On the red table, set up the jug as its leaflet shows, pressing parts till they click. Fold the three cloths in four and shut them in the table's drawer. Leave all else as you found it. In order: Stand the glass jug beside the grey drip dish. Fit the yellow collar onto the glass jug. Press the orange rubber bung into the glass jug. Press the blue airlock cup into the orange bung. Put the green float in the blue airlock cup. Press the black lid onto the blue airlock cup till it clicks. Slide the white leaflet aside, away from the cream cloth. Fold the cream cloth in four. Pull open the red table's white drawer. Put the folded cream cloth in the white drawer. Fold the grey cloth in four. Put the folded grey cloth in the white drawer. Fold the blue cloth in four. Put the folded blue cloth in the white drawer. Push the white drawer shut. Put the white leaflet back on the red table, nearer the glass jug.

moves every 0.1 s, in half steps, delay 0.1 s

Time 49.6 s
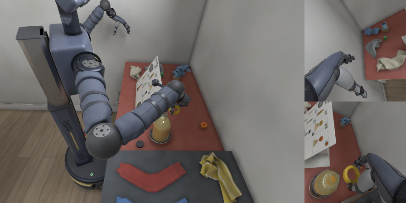C543 R539640390500600500558500581049t515512625i524577626m507576625r490543556l478542551e475593310 L448622576500600500409500458096t515512623i521394624m504394625r487393622l472396602e369630559

R460516502500512500500e470500487
R466520500500510500500e475504491
R472520499500510500500
R478518500500508502500
R488512499
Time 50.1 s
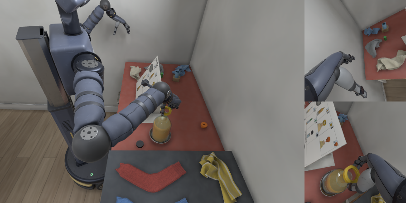C543 R530645390500600500567500574049t515512625i524577626m507576625r490543556l478542551e468593307 L448622576500600500409500458096t515512623i521394624m504394625r487393622l472396602e369630559

R496504500500502500500
hold
hold
R502502496
R505504493
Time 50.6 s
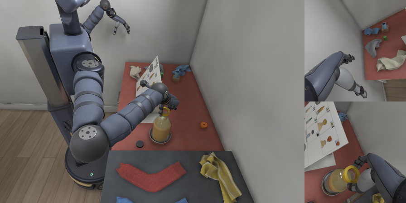C543 R529646390500600500568500574049t515512625i524577626m507576625r490543556l478542551e467593307 L448622576500600500409500458096t515512623i521394624m504394625r487393622l472396602e369630559

R504506496
R502506500
R500508500
R500508500
R500508500
